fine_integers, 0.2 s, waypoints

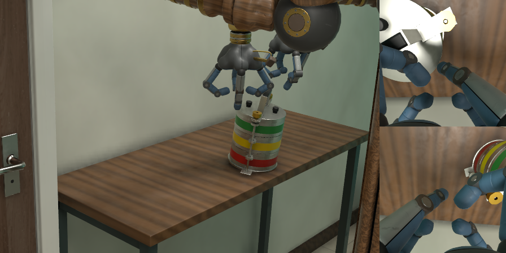R 472 -379 218, 0 0 -100, 64 77 0, 14, tips 0 0 179, 34 0 132, 0 34 132, -35 0 132. L 483 -127 203, -1 -2 -100, -65 76 -1, 15, tips 0 0 179, 32 -3 129, 0 -34 132, -34 0 132. Camera -505 1327 711, 59 -74 -32, -77 -63 4
47211,-37892,21789,10725,29508,16,1407,0,22,17874,3441,-10,13205,10,3390,13246,-3458,20,13237,48284,-12747,20301,10860,-29299,196,1477,0,-10,17857,3232,-338,12921,11,-3446,13185,-3431,-27,13185

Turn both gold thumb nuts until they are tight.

47130,-37997,21896,6253,30780,34,1412,0,26,17874,3452,-12,13220,10,3404,13299,-3487,23,13287,48040,-12727,19835,4692,-31116,5,1493,0,-8,17857,3466,8,13252,12,-3422,13195,-3456,10,13201
